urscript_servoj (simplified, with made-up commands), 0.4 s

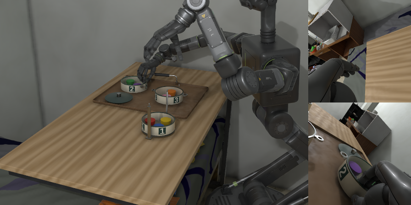R joints 72 77 -84 69 158 -44 -88, 539 -480 35, 32 25 -91, 71 57 40, 6, tips 15 35 124, 21 57 126, 4 56 125, -12 57 122, -27 66 110. L joints 108 43 -42 83 65 -115 26, 525 317 424, 0 0 -100, -100 0 0, 96, tips 15 12 123, 21 -106 124, 4 -106 125, -13 -107 122, -28 -104 102. Torso joints 213. Base. Camera 673 1602 832, -8 -91 -41, -100 9 1
right: servoj([1.2566, 1.3415, -1.4607, 1.2025, 2.7659, -0.7681, -1.5277])
right: rq_move(238)
right: set_thumb([0.015, 0.035, 0.124])
right: set_index([0.021, 0.057, 0.126])
right: set_middle([0.004, 0.056, 0.125])
right: set_ring([-0.012, 0.057, 0.122])
right: set_little([-0.027, 0.066, 0.110])
left: servoj([1.8804, 0.7555, -0.7281, 1.4462, 1.1422, -2.0061, 0.4514])
left: rq_move(0)
left: set_thumb([0.015, 0.012, 0.123])
left: set_index([0.021, -0.106, 0.124])
left: set_middle([0.004, -0.106, 0.125])
left: set_ring([-0.013, -0.107, 0.122])
left: set_little([-0.028, -0.104, 0.102])
set_torso([0.213])
set_base([0.000, 0.000, 0.0000])

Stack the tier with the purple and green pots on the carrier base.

right: servoj([1.2556, 1.3417, -1.4601, 1.2026, 2.7666, -0.7676, -1.5276])
right: rq_move(255)
right: set_thumb([0.016, 0.048, 0.120])
right: set_index([0.021, 0.049, 0.123])
right: set_middle([0.004, 0.051, 0.124])
right: set_ring([-0.012, 0.052, 0.122])
right: set_little([-0.027, 0.064, 0.109])
set_base([0.000, 0.000, 0.0001])
